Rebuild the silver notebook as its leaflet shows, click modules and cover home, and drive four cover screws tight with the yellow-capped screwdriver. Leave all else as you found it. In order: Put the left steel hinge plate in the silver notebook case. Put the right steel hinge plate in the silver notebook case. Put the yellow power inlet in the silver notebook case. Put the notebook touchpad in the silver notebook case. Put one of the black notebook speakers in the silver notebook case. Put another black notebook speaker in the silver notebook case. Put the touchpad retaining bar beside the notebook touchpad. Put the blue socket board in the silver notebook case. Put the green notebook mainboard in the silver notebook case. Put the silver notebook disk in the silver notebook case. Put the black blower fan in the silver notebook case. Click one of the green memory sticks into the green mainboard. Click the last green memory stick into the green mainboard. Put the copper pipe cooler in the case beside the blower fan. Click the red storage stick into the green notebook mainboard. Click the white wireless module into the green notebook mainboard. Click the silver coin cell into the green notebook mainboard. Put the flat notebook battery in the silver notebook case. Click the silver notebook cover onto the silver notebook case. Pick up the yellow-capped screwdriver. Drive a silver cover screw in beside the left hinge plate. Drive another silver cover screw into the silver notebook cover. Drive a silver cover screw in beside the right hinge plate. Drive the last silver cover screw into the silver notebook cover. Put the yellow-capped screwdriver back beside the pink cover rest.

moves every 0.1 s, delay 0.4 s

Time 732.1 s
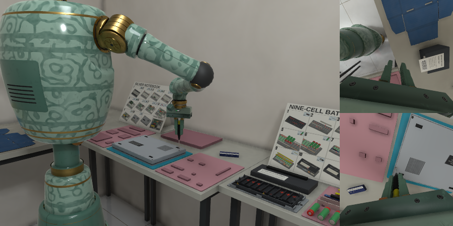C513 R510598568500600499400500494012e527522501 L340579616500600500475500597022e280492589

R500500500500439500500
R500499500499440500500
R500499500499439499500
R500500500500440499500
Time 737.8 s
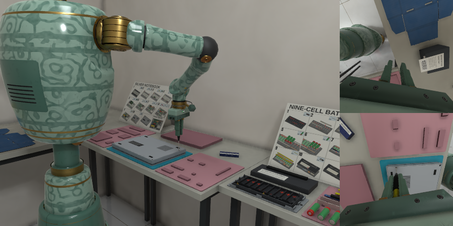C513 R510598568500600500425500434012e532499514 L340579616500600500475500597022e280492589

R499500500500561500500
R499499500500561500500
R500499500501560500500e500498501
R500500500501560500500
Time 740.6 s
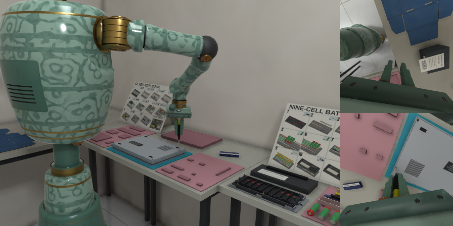C513 R510597568500600499401500483012e532499515 L340579616500600500475500597022e280492589

R500499499499440499500
R500500499499440500500
R500500500500443500500
R500500500500464500500
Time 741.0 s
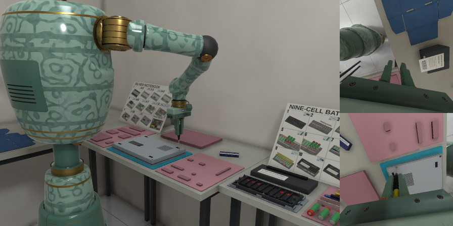C513 R510598568501600500442501418012e532499514 L340579616500600500475500597022e280492589

R500499500500486500500
hold
hold
hold
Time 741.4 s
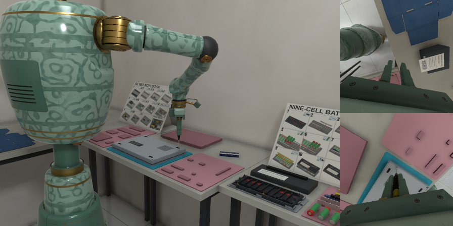C513 R510598568501600500514500401012e532500514 L340579616500600500475500597022e280492589

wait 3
R499500500500499500500
R500500500500497500500
R500500499500478500500e500498501
R501500499500455500500
R500500500500442500500
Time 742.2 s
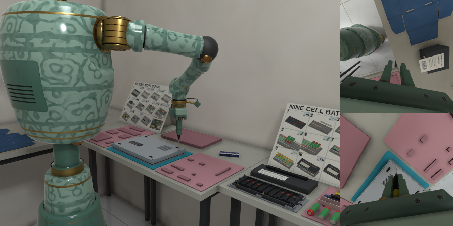C513 R510598568501600500515500401012e532500514 L340579616500600500475500597022e280492589

R500501500500440500500
R500501500500439500500
R500501500500439500500e500498501
R500500500499439500500
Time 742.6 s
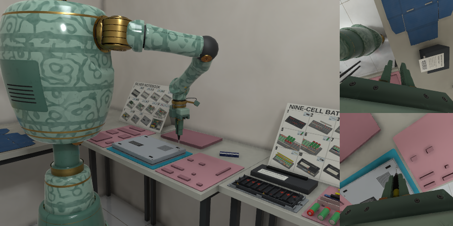C513 R511598568500600501564501423012e532499513 L340579616500600500475500597022e280492589

R500500501499445499500
R500501500500484499500
R500500500501530500500
R500500499501555500500
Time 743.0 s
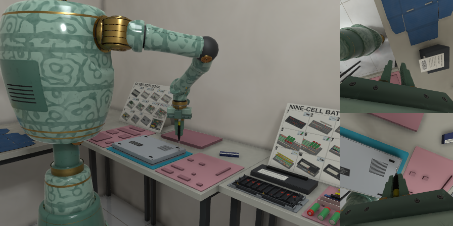C513 R511598568499600501600501502012e532499514 L340579616500600500475500597022e280492589

R500500499500560500500e500498502
R500500499500560500500
R500500499501560500500
R500500499501560500500
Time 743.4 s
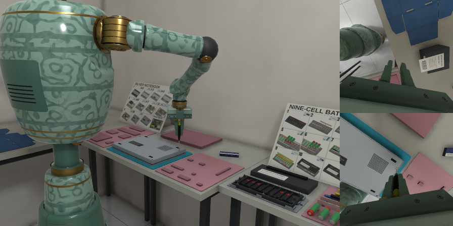C513 R511598568500600501598500481012e532500513 L340579616500600500475500597022e280492589

R500500499501561500500
R500500499500561501500e500497502
R500500499500561501500
R500499500500561501500
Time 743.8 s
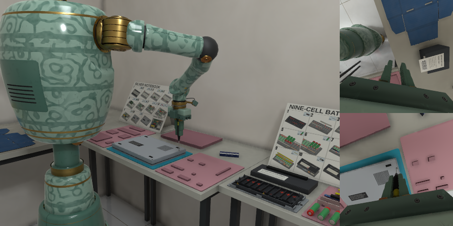C513 R511598568501600501538501408012e532500513 L340579616500600500475500597022e280492589

R499500500500561501500
R500500500500561500500
R500500500500560500500e499498505
R500500500500561500500
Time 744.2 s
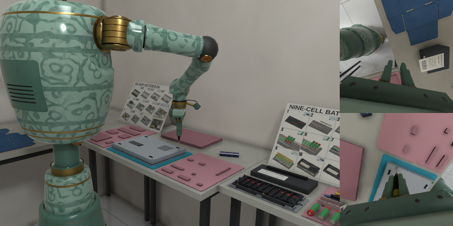C513 R510598568501600500452501412012e532500514 L340579616500600500475500597022e280492589

R499499500500560500500
R499500500500561500500
R499500500500561500500
R500500500501561500500
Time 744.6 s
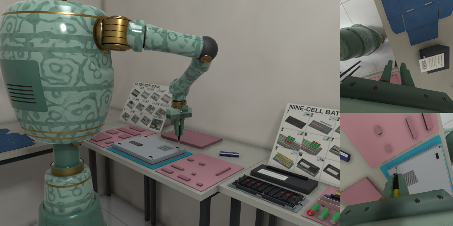C513 R510599568501600499404500471012e532499515 L340579616500600500475500597022e280492589

R500499500501561500500e500498501
R500499500501561500500
R500500500501561500500
R500500500501560501500
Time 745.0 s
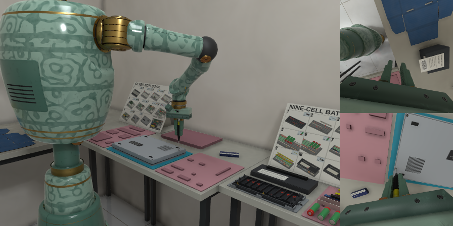C513 R510599568500600499417501556012e532500515 L340579616500600500475500597022e280492589

R500500500501558501500e501497498
R500500500501539500500
hold
R500499500500503500500
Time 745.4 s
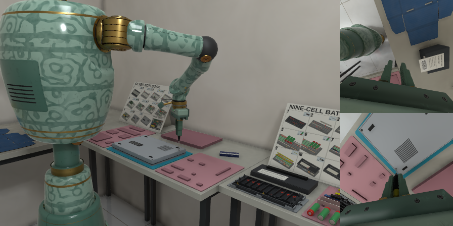C513 R510599568499600500502500600012e532500515 L340579616500600500475500597022e280492589

hold
hold
hold
hold
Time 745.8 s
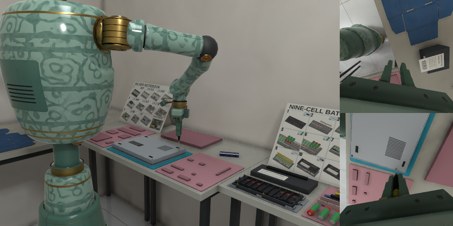C513 R510599568499600500526500596012e532499515 L340579616500600500475500597022e280492589

R500499500500475500500
R500498499500451500500
R501497499499440500500
R500498499499439500500
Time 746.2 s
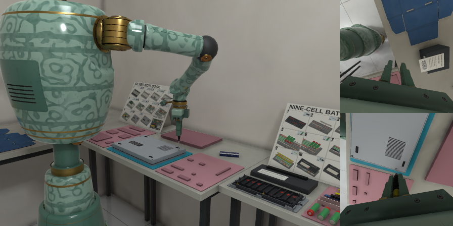C513 R510598568499600500523500597012e532499515 L340579616500600500475500597022e280492589

R499499500499439500500e500499501
R500499500500440499500
R500499500500440499500
R500500499499440500500e500499501
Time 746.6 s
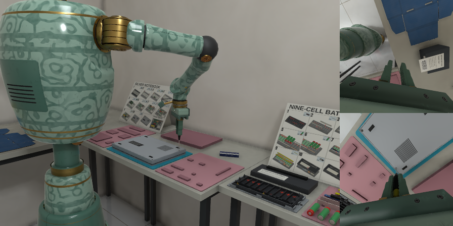C513 R510598568499600499450500587012e532499514 L340579616500600500475500597022e280492589

R500500499499439500500
R500499500500439499500
R500500499500440499500
R500500499500439500500e500499499
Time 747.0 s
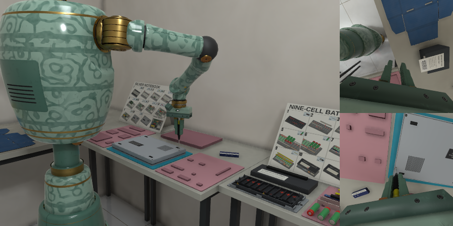C513 R510598568500600499401500516012e532499515 L340579616500600500475500597022e280492589

R500500499500439500500
R500499500500439500500
R500500499500439499500
R501499500500439499500
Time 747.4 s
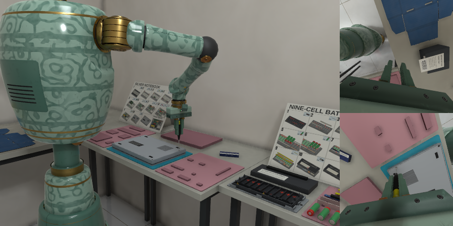C513 R510598568501600500425500434012e532500514 L340579616500600500475500597022e280492589

R501499500500440500500
R500499500499440500500e500498502
R500500500499439500500
R500500501500439500500
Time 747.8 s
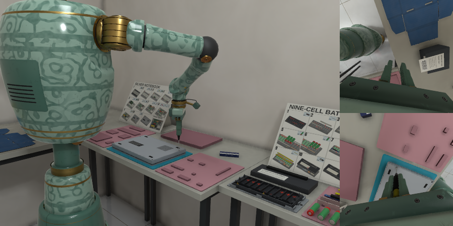C513 R510598568501600501504501400012e532500513 L340579616500600500475500597022e280492589

R500500500500439500500
R500499500500443499500
R500499500500464500500
R499500500500487500500
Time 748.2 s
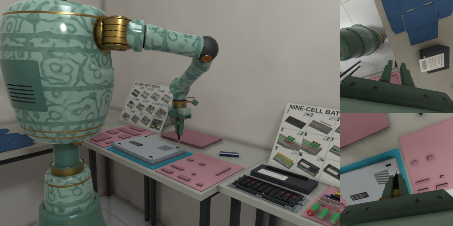C513 R511598568499600501586501449012e532500513 L340579616500600500475500597022e280492589

R500500500500498500500
hold
hold
hold
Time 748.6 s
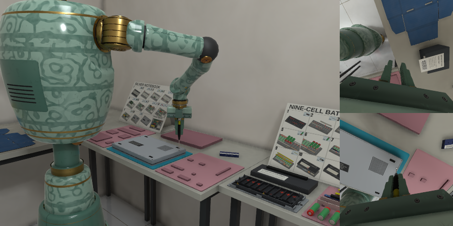C513 R510598568500600501600501490012e532500513 L340579616500600500475500597022e280492589

R500499500500499500500
hold
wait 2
R499501499500488500500e500498502
R499502499500475500500
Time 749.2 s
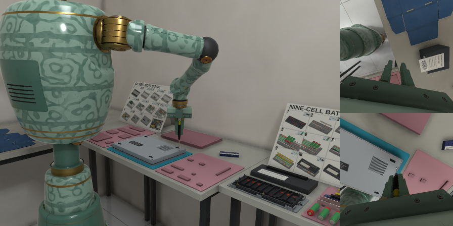C513 R511598568499600501600501491012e532500513 L340579616500600500475500597022e280492589

R500502500500470499500
R500501500500475499500
R500500499500506500500
R500500499500540501500
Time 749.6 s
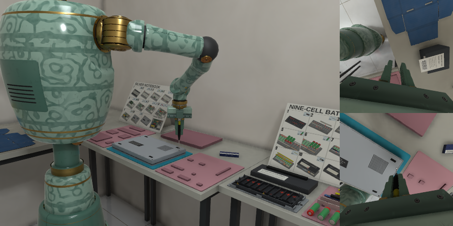C513 R510598568499600501599501514012e532500513 L340579616500600500475500597022e280492589

R500500499501558500500e500499501
R500500499501561500500
R500500499501561501500
R500500500500560501500
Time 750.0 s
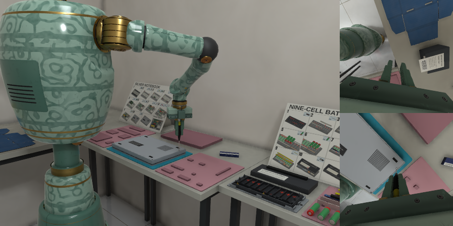C513 R510598568500600501600500502012e532500513 L340579616500600500475500597022e280492589

R500500500500561501500e499499504
R500500500500561500500
R500499500500561500500
R500500500500561500500
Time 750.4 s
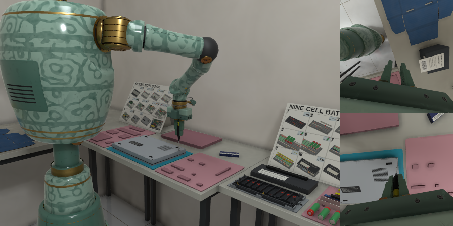C513 R511598568500600501565501424012e532500513 L340579616500600500475500597022e280492589

R500500499500561500500
R499500499500561500500e500498502
R499500499500561500500
R499500500500561500500
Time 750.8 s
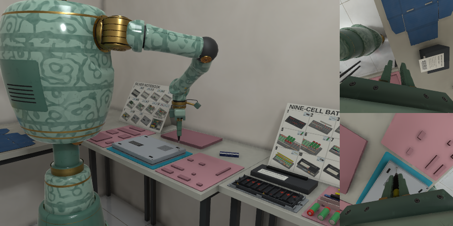C513 R511598568501600500481501402012e532500514 L340579616500600500475500597022e280492589

R500500500500561500500
R500500500501561500500e500498502
R500500500501561500500
R500499500501561500500
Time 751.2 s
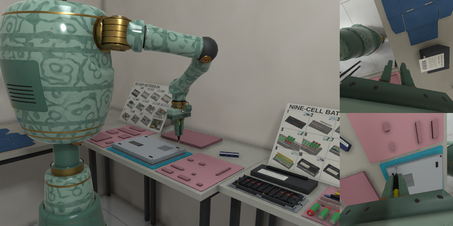C513 R510599568501600499412501453012e532500514 L340579616500600500475500597022e280492589

R500500500501560501500
R500500500501560501500
R500499500501561501500e500498500
R501499500501561500500
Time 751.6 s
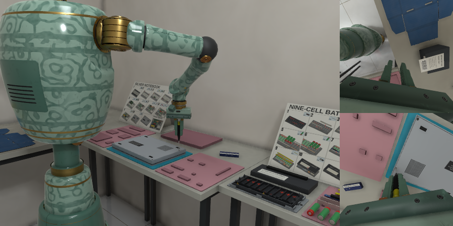C513 R510598568500600499413501549012e532500515 L340579616500600500475500597022e280492589

R501500500500560500500
R500500500500557501500
R500500500500536501500
R500500500500514500500
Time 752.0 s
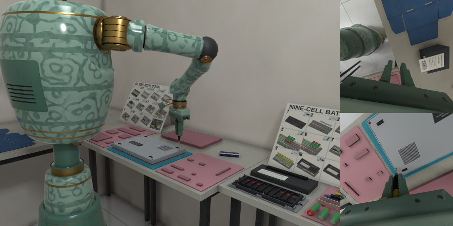C513 R510598568499600500472500596012e532500514 L340579616500600500475500597022e280492589

hold
hold
hold
hold
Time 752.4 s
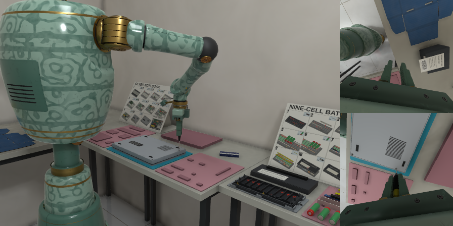C513 R511599568499600500526500597012e532500514 L340579616500600500475500597022e280492589

R500499499500475500500e500497502
R499498499500451500500
R499497500499440500500
R500498499499444499500
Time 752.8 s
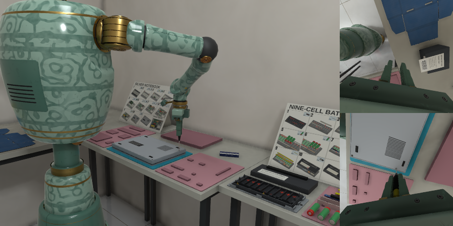C513 R510599568499600500526500597012e532500514 L340579616500600500475500597022e280492589

R500498500500465499500
R500499500500487500500
hold
R500500500500500500500
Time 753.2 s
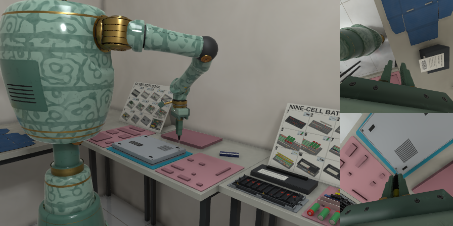C513 R510598568500600499446501584012e532499514 L340579616500600500475500597022e280492589

hold
hold
hold
hold
hold
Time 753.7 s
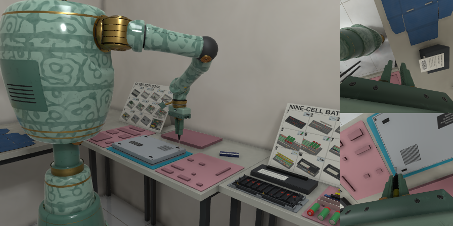C513 R510598568500600499442501581012e532500514 L340579616500600500475500597022e280492589

R500500499500475500500
R500500498500450500500
R500500498500440500500e500499501
R500500499499439499500
R500499500499440499500
R500500500500440500500
R500500500500439500500
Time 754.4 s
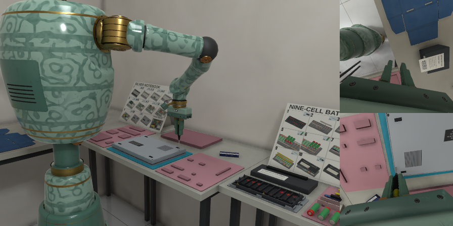C513 R510598568500600499412500547012e532500514 L340579616500600500475500597022e280492589

R501500499500439500500
R500500499500439500500e500498501
R500500500500439500500
R500499501500440499500
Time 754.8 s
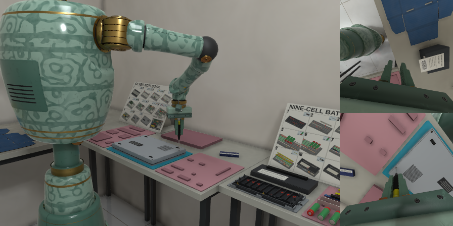C513 R510598568501600500413501451012e532500513 L340579616500600500475500597022e280492589

R501500500499440499500
R500500500499439500500
R500500500499439500500
R500500500500439500500e500499500
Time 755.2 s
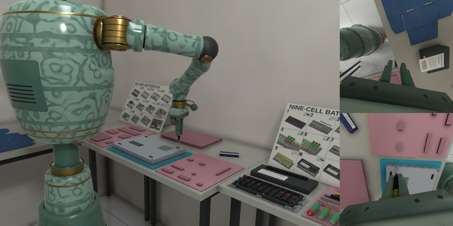C513 R511598568500600500472501404012e532500513 L340579616500600500475500597022e280492589

R500500500500439500500
R500500500500439499500
R500500500500439499500
R499500500500440500500
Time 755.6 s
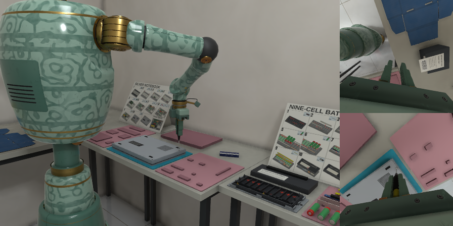C513 R511598568500600500566500425012e532500513 L340579616500600500475500597022e280492589

R499500500500448500500e500499501
R500500499500489500500
R500500499501533501500
R500500499501556501500
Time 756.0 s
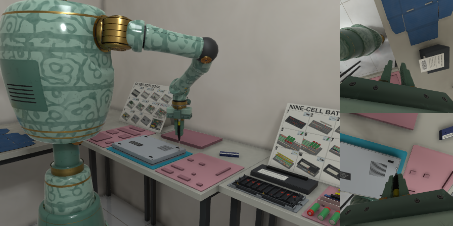C513 R511598568500600501600500492012e532501513 L340579616500600500475500597022e280492589

R501500499500560501500
R501500500500560501500e500498503
R500500500500560500500
R500500500500560500500
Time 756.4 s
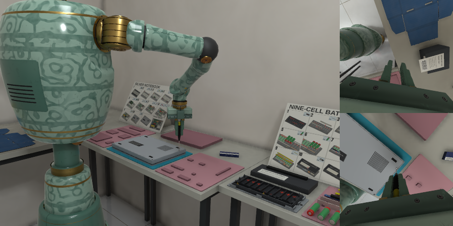C513 R510599568500600502598501479012e532501512 L340579616500600500475500597022e280492589

R500500500500560500500
R500500499500561500500
R500500499499561500500e499498504
R500500500500561500500
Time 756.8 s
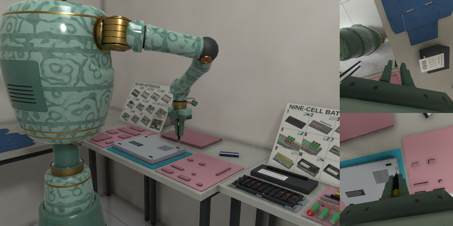C513 R511599568500600501556501417012e532500513 L340579616500600500475500597022e280492589

R499500501500561500500
R499500499501561500500
R500500499501560500500
R500500499501560500500e500498502
